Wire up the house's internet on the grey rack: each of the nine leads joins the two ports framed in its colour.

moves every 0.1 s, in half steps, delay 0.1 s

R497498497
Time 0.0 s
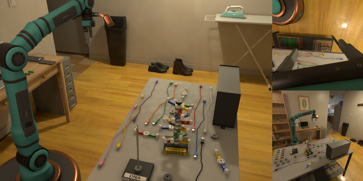C529 R426624634500600500501500600110

B501503498
B504510494
B508521489
B512532483
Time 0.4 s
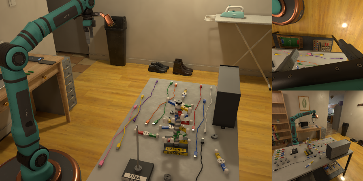C529 R428624635500600500502500600110

B516541477
B520549472
B524556469
B526562466
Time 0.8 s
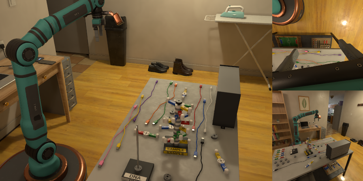C529 R443624646500600500508500600110

B527565464
B527567463
R497496497 B527567463
B527565463
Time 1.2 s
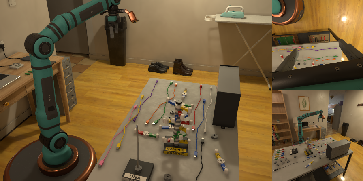C529 R467624660500600500518500598110

B526561465
B523555469
B519548473
B516540478
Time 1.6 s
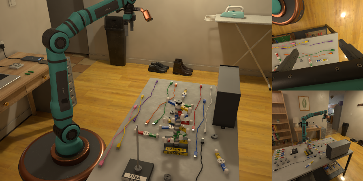C529 R490624671500600500527500596110

B512531483
B508520489
B503509495
hold
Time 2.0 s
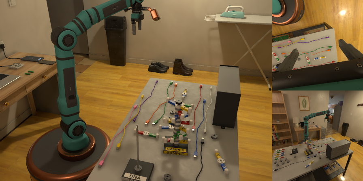C529 R501624675500600500532500595110

hold
hold
hold
hold
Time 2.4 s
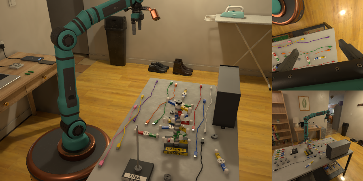C529 R501624675500600500532500595110

hold
R513492487500500500495
R532490475500498500485
R566506452500492497500
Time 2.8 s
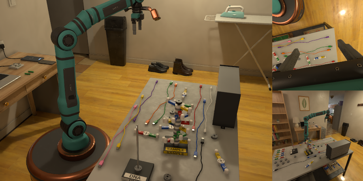C529 R502624674500600500532500595096

R591532438498484493489
R608556426498474487500
R612568422497466483489
R612574422497460480500
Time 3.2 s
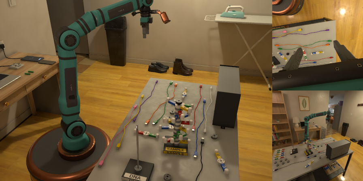C529 R518630664504600500521499598075

R612576425497458477489
R612578428498456479500
R612580428500456477489
R612582428501456479500
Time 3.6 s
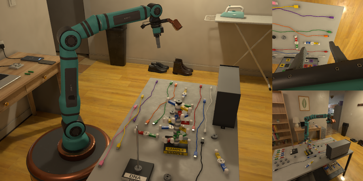C529 R538644651515599501495500600053

R609582428504458479489
R608584429505458480500
R606586431507458479489
R607586433507456479500
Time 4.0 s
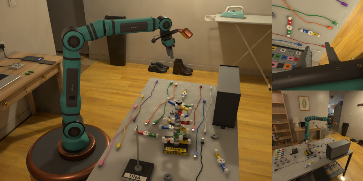C529 R558659638525596509469499595031

R605586435508456480500
R605588435510458481500
R604588433511458483500
R602588435511458483500
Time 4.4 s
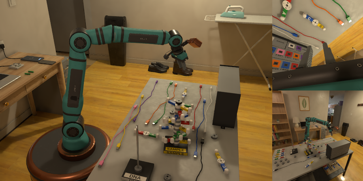C529 R577675627532592522445499584029

R599588438512458484500
R598592439514458486500
R594594441515458487500
R590598442514466488500
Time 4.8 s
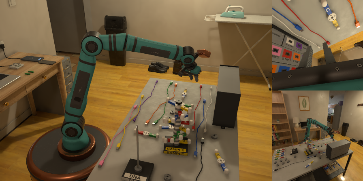C529 R595691616532587537425499567029

R580598446510474490500
R560586458506486494500
R538568473
R517538486501498499500
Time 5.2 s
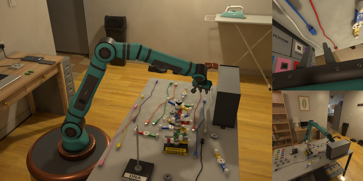C529 R609708607530583547416500555029

hold
R499502499
hold
hold
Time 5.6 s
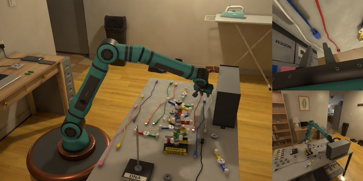C529 R611712606531583547416500554029

hold
hold
R496494499
hold
R496492499
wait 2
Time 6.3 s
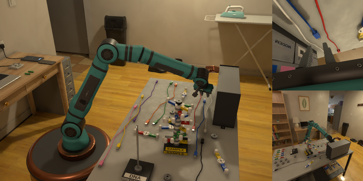C529 R610712606531583547416500554029

hold
R500518503
R503540506
R503556508
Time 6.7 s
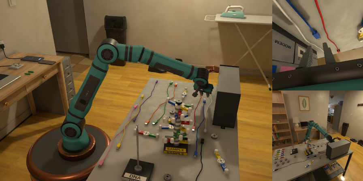C529 R610713607530583547416500554029

R503552508499502501500
R503540506
R500530503
hold
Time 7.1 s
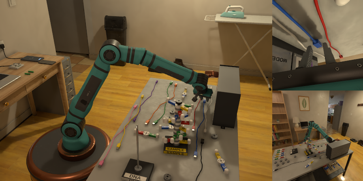C529 R611722608532583547416501555029

hold
R500498500500500503471
hold
hold
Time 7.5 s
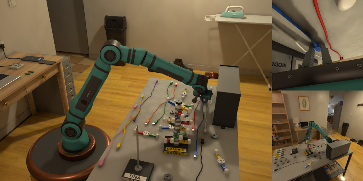C529 R611724608531583547416501555015

hold
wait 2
R499478499
R499456499
R497424500500500503500
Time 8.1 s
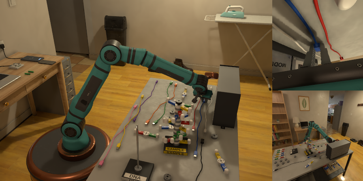C529 R611724608531583547416501554015

R494400500503498503500
R491374497506496500500
R489356495506494497500
R484344490507494496500
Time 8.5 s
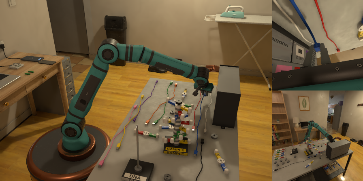C529 R611709608530583548415500553015

R486342486507494496500
R486342478510494496500
R488344466511492494500
R489350456511492494500
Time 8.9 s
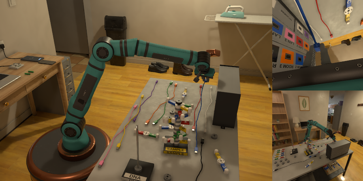C529 R609681606530580552414500550015

R492352448510492493500
R495354439511494494500
R496356432513492493500
R497360425517492491500
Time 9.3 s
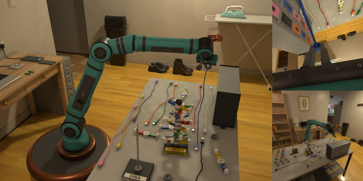C529 R607655598530575558411500546015

R497362422520490491500
R495362422521490490500
R492360422522490491500
R486360428524490490500
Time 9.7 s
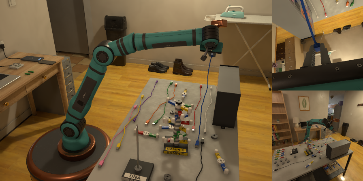C529 R607631584531567568409500541015

R479356438527490490500
R467352457527492490500
R454350478527494490500
R436356508524496490500
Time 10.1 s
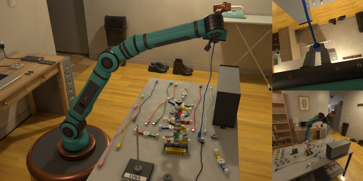C529 R604606573530555578407500536015

R424366532522498491500
R406386554518498493500
R391404558515500496500
R372436549
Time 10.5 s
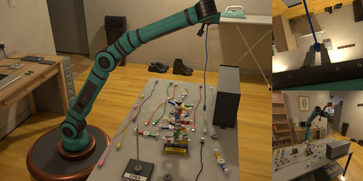C529 R592582576531542585406500534015

R359460533504500499500
R350486511
R347500491
R347508471
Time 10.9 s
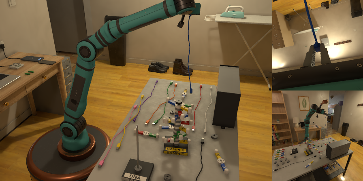C529 R568574583532537587406500534015

R349506460
R355500448
R359494441496498501500
R369492440492498503500
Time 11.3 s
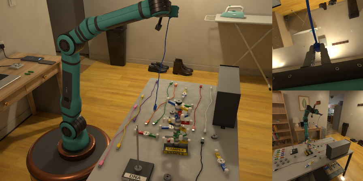C529 R542575577532537587406500535015

R382494447490496504500
R405506469489496506500
R428520494487496504500
R455540529486496506500
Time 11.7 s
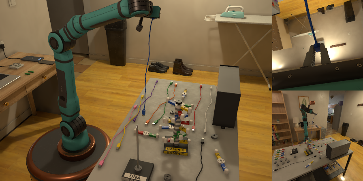C529 R521574568530541586406500533015

R480558558485498504500
R504574585486498506500
R521582602485500504500
R534588611485500504500
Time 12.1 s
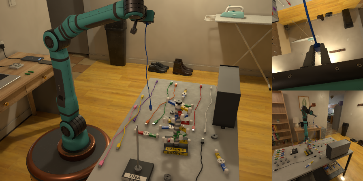C529 R516584576528549583405500532015

R543590614486500503500
R547588615487500504500
R547586615489500503500
R548586617489500503500
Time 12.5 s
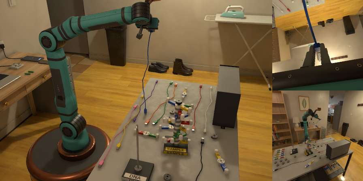C529 R523600595525557578405500531015

R550586615489500503500
R551586617489500503500
R550588615489500503500
R546588617489500503500
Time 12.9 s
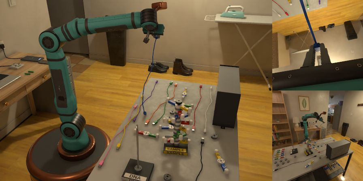C529 R532616616524563574405499531015

R543588617489500503500
R540590617489500503500
R537594614487500504500
R531598611486502503500
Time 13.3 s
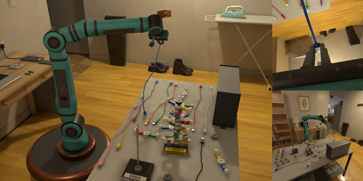C529 R540632636522569569405500531015

R528604608485502504500
R523610603486500503500
R520616597487500504500
R515622590490500504500
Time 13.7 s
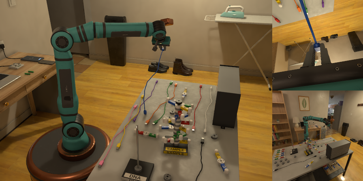C529 R545651656520576562405500531015

R514626583492500503500
R512630573493500502500
R512634565493500502500
R511638558
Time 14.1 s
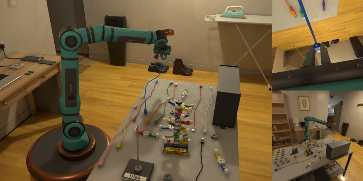C529 R548673671518580557405500531015

R509642551496500501500
R508640544496500501500
R506636534
R503624525497500500500
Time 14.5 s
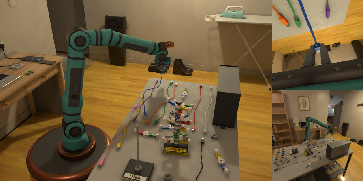C529 R550699681517582555405500531015

R502606516497500500500
R500580508
R499558501
R497530500
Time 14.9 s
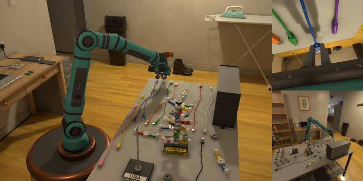C529 R551719685517583553405500531015

R499512499
hold
hold
hold
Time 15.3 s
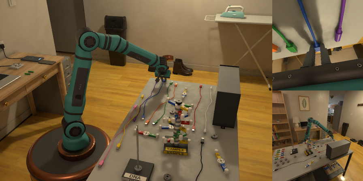C529 R551724685517583553405500531015

R497496500500500500520
hold
hold
hold
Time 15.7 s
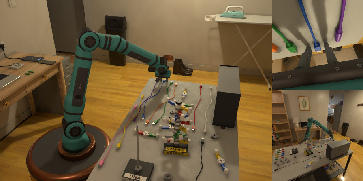C529 R551724685517583553405500531035

R500492497
R510476493501502499500
R528454485501504499500
R565440474508510497500
R600434460513518496500
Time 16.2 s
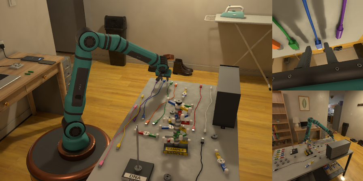C529 R553721684518583553405500532035

R627444450518524493500
R639450446518528490500
R645460443520530488500
R646466441520532488500
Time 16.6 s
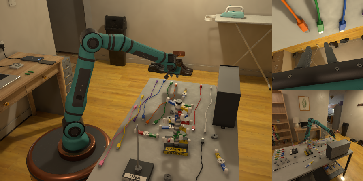C529 R573711676527577558410499543035

R648472440518532487500
R648476440517530486500
R648480440518530484500
R648488440517530483500
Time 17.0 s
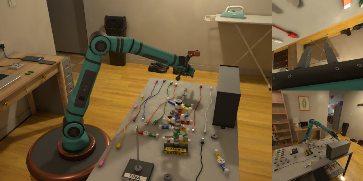C529 R599706666543568559419499559035

R643500438515530484500
R635514441512526484500
R603528455508518489500
R566538472504510493500
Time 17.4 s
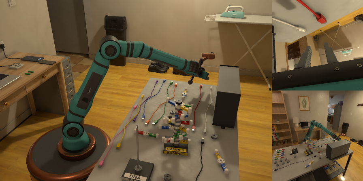C529 R625706655558558557431499572035

R530528487
hold
hold
hold
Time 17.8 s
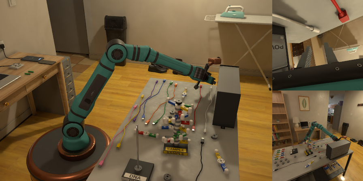C529 R634711652562556555434500575035

hold
R500518503
R501538504
R503552506501498499500
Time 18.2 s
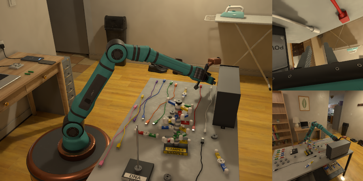C529 R634713652562556555434500575035

R503550506
R500538503
R499526501
R499512501
